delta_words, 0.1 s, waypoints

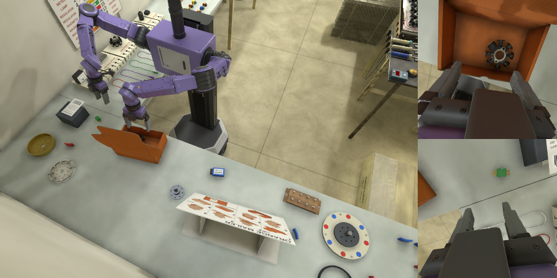R -612 960 857, -11 98 -17, -84 0 55, 56. L -384 961 670, -6 98 -21, -97 -1 23, 94. Base. Camera 1105, -3 85 52, 100 3 0

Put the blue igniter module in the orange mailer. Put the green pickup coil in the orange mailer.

R left 51 down 31 near 13 cw 1 L right 77 up 3 near 9 cw 1 tipright 1 B500500500
